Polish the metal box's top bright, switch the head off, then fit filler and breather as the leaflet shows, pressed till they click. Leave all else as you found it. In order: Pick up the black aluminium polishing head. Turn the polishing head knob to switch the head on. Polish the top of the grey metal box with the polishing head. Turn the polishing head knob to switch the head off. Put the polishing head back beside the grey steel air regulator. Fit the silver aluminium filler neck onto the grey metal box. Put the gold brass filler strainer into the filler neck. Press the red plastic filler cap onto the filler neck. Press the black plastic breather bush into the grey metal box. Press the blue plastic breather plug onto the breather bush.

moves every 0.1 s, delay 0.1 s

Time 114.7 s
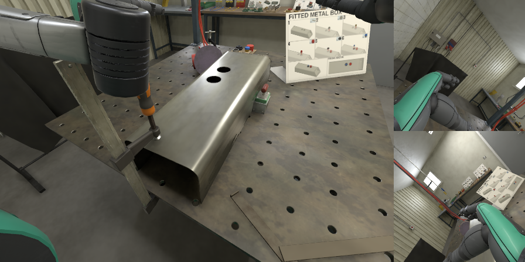C543 R533501324429506570570491571096t515488623i521606624m504606625r487607622l472604602e607557245 L469508343522509597596517477096t515512623i521394624m504394625r487393622l472396602e401495285 E519534

hold
R500497499e496503502 L500497499
R499491498e487507505 L499491498e499496500
R499483498501500500500e480506505 L499483498e498489500
R499477498e477501504 L499477498501500500500e499483499
R499473498e476496505 L499473498e499481498
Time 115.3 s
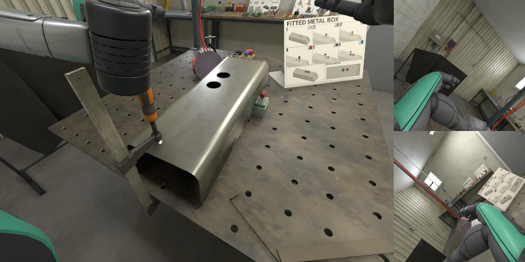C542 R534500325429505570570491571096t515488623i521606624m504606625r487607622l472604602e603563249 L469508344522509597596517477096t515512623i521394624m504394625r487393622l472396602e402498287 E519534

R500473499e477492505 L500473499e498483499
R500477501e482489501 L500476500e499483500
R500480501e486488498 L500480501e500483500
R500480500e486488497 L500481501e500483500
R500479500e485488498 L501479500e500483500
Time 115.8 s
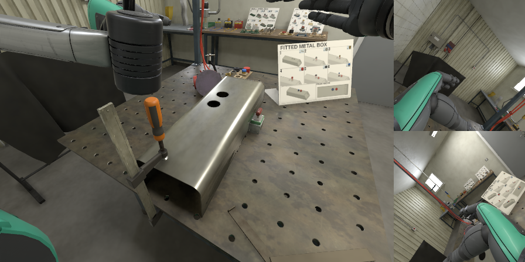C540 R536500330429505570570491571096t515488623i521606624m504606625r487607622l472604602e595572255 L471508349522508597596517477096t515512623i521394624m504394625r487393622l472396602e403502291 E519534

R500480501e485487498 L500479500e500483500
R500480501e485487498 L500480500e500483500
R500480501e484487499 L500480501e500483500
R500481501e483488499 L500481501e500483500
R501483501499500500500e481490498 L501483501e500484501
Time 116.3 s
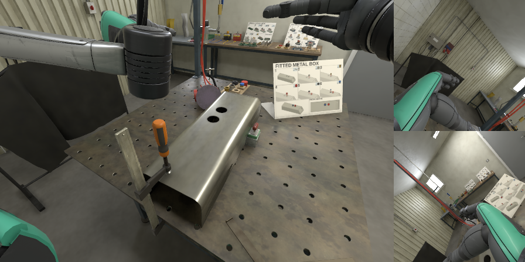C538 R537502335429505570570491571096t515488623i521606624m504606625r487607622l472604602e588578259 L472510354522509597596517477096t515512623i521394624m504394625r487393622l472396602e404505296 E519534

R501487501e480493495 L501486501499500500500e501483502
R500494501e480500497
Re486504500
hold
hold
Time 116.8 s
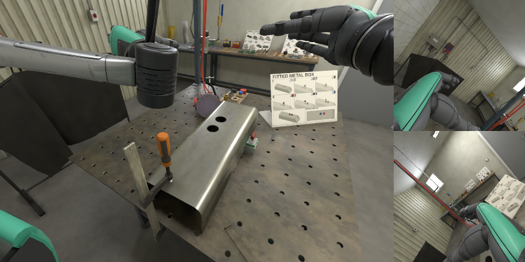C536 R538506337429506570570491571096t515488623i521606624m504606625r487607622l472604602e580584259 L473514356522509597596517477096t515512623i521394624m504394625r487393622l472396602e405507298 E519534

R501498500
hold
E491501
E467502
E434505
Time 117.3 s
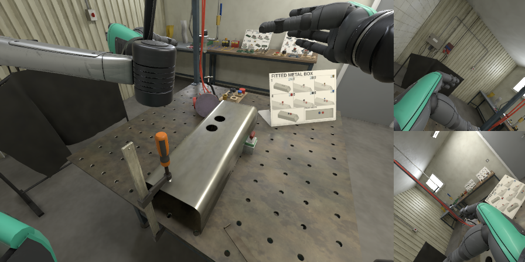C537 R536505338428506569569491572096t515488623i521606624m504606625r487607622l472604602e579583261 L471513355521509597596517478096t515512623i521394624m504394625r487393622l472396602e404507297 E518534

E400507
E377509
E367510
E373509
E393508
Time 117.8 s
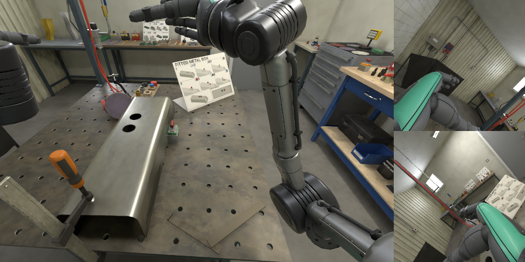C539 R480505343404506528527491596096t515488623i521606624m504606625r487607622l472604602e554582294 L415513328473509596595517525096t515512623i521394624m504394625r487393622l472396602e383506245 E491536

E427505
hold
hold
hold
hold
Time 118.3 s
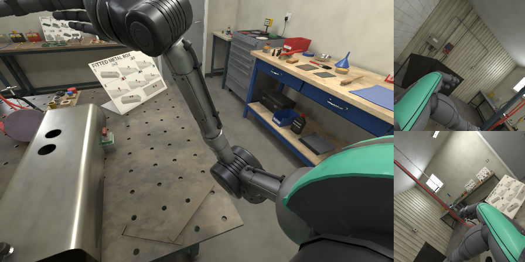C540 R438504327401506489489491599096t515488623i521606624m504606625r487607622l472604602e524582311 L383512289438509578578517560096t515512623i521394624m504394625r487393622l472396602e385505199 E468538

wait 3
B500502498
B500509492
B500518484
B500526476
B501534470
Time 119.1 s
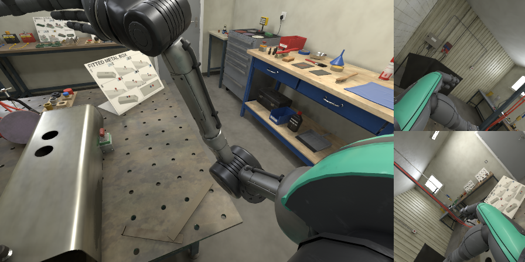C540 R438504327401505489488491599096t515488623i521606624m504606625r487607622l472604602e523582310 L382512288438509578578518560096t515512623i521394624m504394625r487393622l472396602e383505198 E468538

B501541464
B501547458
B501550454
B502553452
R499500500 B502554452
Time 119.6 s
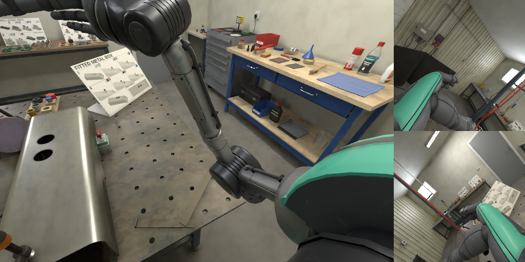C540 R438504327401506489488491599096t515488623i521606624m504606625r487607622l472604602e523582309 L382512288438509578578517560096t515512623i521394624m504394625r487393622l472396602e382505199 E468538

B502554452
B502551454
B501547457
B501542462
B501535468
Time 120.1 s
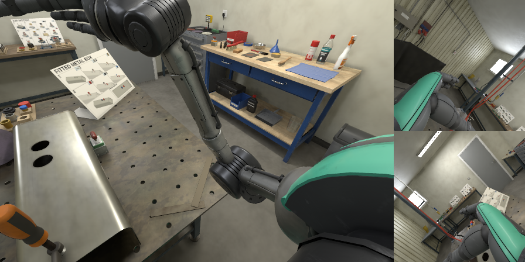C540 R438504327401506489488491599096t515488623i521606624m504606625r487607622l472604602e525582311 L382512288438509578578517560096t515512623i521394624m504394625r487393622l472396602e386505199 E468538

B500527476
B500519483
B500510491
B499505497
B498506498
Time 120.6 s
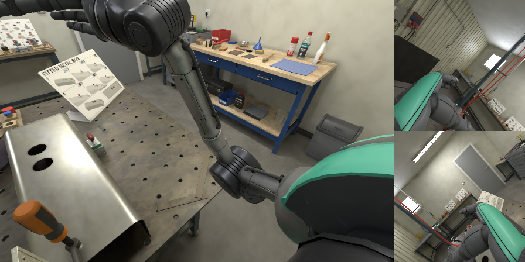C540 R438504327401506489488491599096t515488623i521606624m504606625r487607622l472604602e525582311 L382512288438509578578517560096t515512623i521394624m504394625r487393622l472396602e386505199 E468538

B497512496
B495518493
B492524491
B491529489
B490533487
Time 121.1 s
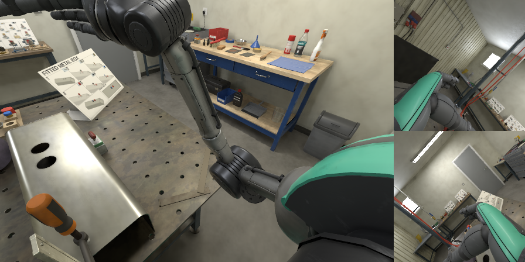C540 R438504327401506489488491599096t515488623i521606624m504606625r487607622l472604602e524582310 L382512288438509578578517560096t515512623i521394624m504394625r487393622l472396602e385505198 E468538

B489537485
B488541484
B487545483
B486547482
B486549481
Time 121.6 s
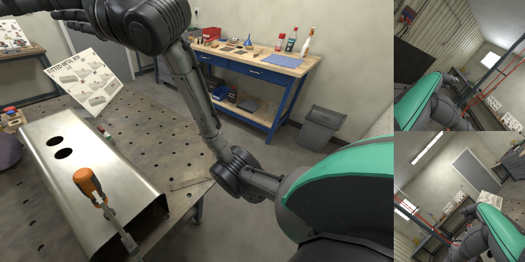C540 R438504327401506489488491599096t515488623i521606624m504606625r487607622l472604602e523582310 L382512288438509578578517560096t515512623i521394624m504394625r487393622l472396602e384505198 E468538

B486549481
B486548481
B486547482
B487545482
B488543483
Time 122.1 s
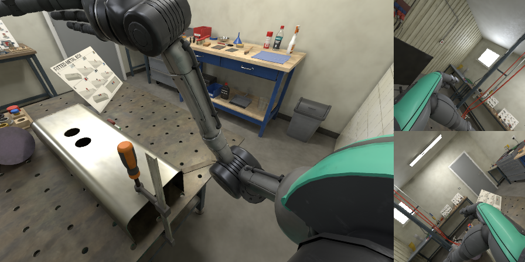C540 R438504327401506489488491599096t515488623i521606624m504606625r487607622l472604602e524582311 L382512288438509578578517560096t515512623i521394624m504394625r487393622l472396602e385505199 E468538

B489539485
B489535487
B491530488
B492525490
B494519492
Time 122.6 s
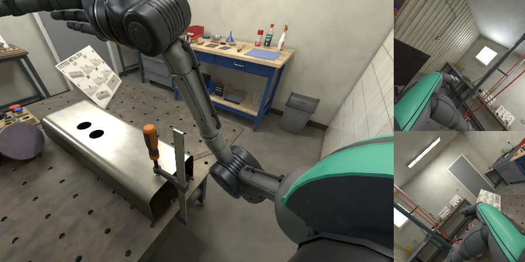C540 R438504327401506489488491599096t515488623i521606624m504606625r487607622l472604602e524582311 L382512288438509578578517560096t515512623i521394624m504394625r487393622l472396602e385505199 E468538

B496514495
B498508497
hold
B498503499
B497507498
